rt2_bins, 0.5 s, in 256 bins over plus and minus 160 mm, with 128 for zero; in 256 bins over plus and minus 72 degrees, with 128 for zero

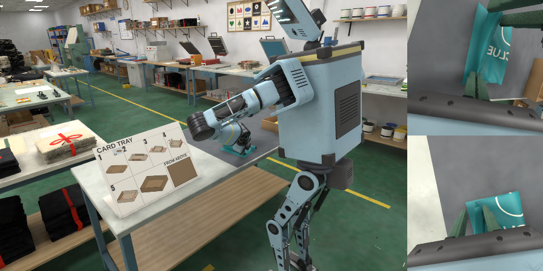R 433 130 846, 19 17 -97, 12 -98 -14, 36. L 301 128 830, 35 -46 -82, 11 -85 52, 3. Base. Camera -525 1073 1474, 71 -58 -40, -64 -76 -5

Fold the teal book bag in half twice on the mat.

0 128 126 171 128 128 128 153 128 128 128 128 128 128 255 128 128 128
